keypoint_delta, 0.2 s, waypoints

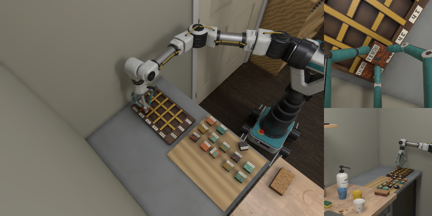R -211 1077 622, 0 99 -14, -73 -10 -68, 40, tips 0 -24 198, 24 13 199, -24 13 199. Base. Camera 1145, -10 87 49, 99 11 0

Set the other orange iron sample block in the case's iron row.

R501511501488498488510501508t500507498i485495496m515496496 B500500500
